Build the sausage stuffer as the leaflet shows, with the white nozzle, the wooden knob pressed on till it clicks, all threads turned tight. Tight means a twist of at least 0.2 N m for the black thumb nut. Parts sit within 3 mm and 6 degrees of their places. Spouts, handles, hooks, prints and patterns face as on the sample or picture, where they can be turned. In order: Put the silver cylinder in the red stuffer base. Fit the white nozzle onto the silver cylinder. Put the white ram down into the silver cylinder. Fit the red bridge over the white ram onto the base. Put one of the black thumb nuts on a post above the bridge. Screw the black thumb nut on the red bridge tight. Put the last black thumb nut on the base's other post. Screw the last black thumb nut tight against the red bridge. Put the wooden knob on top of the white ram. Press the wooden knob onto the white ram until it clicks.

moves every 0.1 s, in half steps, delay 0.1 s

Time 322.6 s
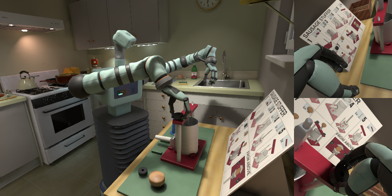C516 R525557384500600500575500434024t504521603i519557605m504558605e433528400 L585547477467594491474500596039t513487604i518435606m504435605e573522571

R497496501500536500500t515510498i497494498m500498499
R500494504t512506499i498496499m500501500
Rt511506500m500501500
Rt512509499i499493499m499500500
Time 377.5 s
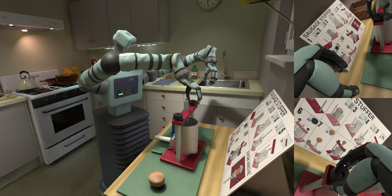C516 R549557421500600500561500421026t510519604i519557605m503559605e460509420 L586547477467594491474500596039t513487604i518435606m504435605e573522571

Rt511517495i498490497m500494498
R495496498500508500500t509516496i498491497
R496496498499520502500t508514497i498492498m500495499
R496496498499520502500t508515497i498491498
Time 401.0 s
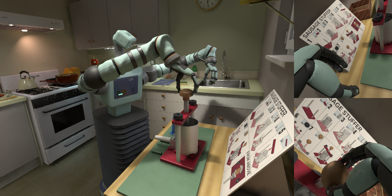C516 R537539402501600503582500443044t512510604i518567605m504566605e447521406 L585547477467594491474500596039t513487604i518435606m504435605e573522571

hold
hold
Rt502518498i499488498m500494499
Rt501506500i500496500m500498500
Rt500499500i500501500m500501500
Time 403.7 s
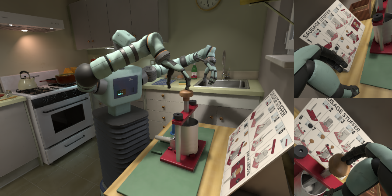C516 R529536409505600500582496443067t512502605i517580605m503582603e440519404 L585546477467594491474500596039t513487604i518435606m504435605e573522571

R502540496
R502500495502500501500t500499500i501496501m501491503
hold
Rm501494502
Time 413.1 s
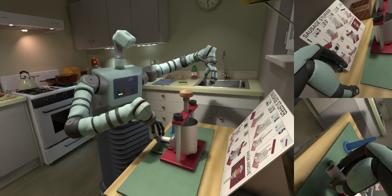C516 R508598420520597488553500585023t512519604i518555606m503555605e419573404 L585547477467594491474500596039t513487604i518435606m504435605e573522571

Rt500495500i500509500
Rt500499500i500505500
hold
hold
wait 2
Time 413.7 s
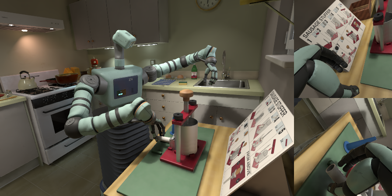C516 R508598420520597488553500585035t512515604i518563606m503563605e419573404 L585547477467594491474500596039t513487604i518435606m504435605e573522571

R498496504
R499496506
R501498507
R503498508
R501496507
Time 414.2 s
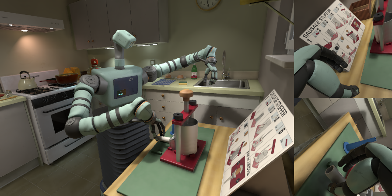C516 R509598421520597488553500584035t512515604i518563606m503563605e420573405 L585547477467594491474500596039t513487604i518435606m504435605e573522571

R502496505
hold
hold
hold
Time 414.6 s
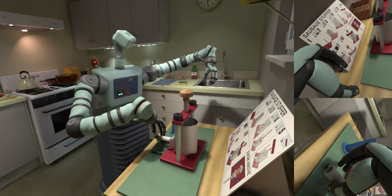C516 R510598422520597488553500585035t512515604i518563606m503563605e420573405 L585547477467594491474500596039t513487604i518435606m504435605e573522571

R497498503
R498498504
hold
hold
hold
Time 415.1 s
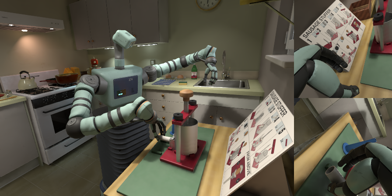C516 R510598422520597488553500585035t512515604i518563606m503563605e420573405 L585547477467594491474500596039t513487604i518435606m504435605e573522571

R494494495e501504503
R491490491
R490476493
R491458496t500498500i500503500m500503500
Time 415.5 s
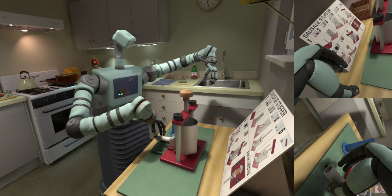C516 R509597421520597488553499585035t512515604i518563606m503563605e420573405 L585547477467594491474500596039t513487604i518435606m504435605e573522571

R487444501t500492500i500508500m500509500
R480436506t500487500i500514500m500514500
R461432518t500483500i500517500m500517500
R446434528t500482499i500515499m500518500
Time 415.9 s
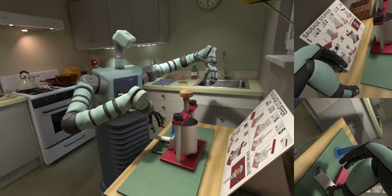C516 R505585422520597487554500584054t512507604i518573606m503573605e419566402 L586547477467594491474500596039t513487604i518435606m504435605e573522571

R443442529i500510499
R449452525i500507499
R465466519
R479478512
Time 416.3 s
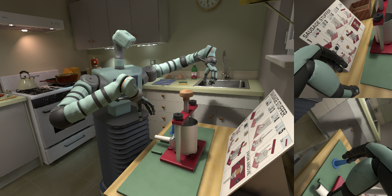C516 R494573427521597487554500584081t512492604i518587605m503588605e410558399 L585547477467594491474500596039t513487604i518435606m504435605e573522571

R489488506
hold
hold
hold
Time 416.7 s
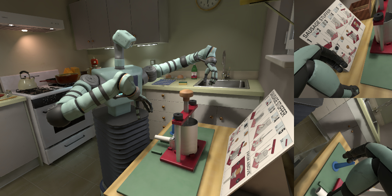C516 R493571428520597488553500584081t512491603i518588605m503588605e408556399 L585547477467594491474500596039t513487604i518435606m504435605e573522571

hold
hold
hold
hold
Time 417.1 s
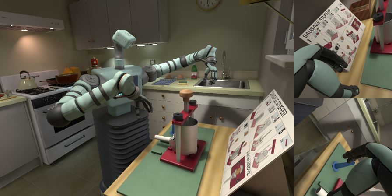C516 R493571428520597488553500585081t512491603i518588605m503588605e408556399 L585547477467594491474500596039t513487604i518435606m504435605e573522571

hold
hold
hold
hold
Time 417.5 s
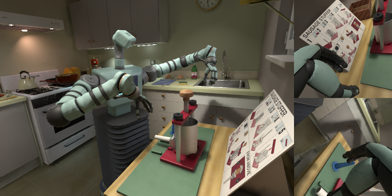C516 R493571428520597488553500585081t512491603i518588605m503588605e408556399 L585547477467594491474500596039t513487604i518435606m504435605e573522571

done
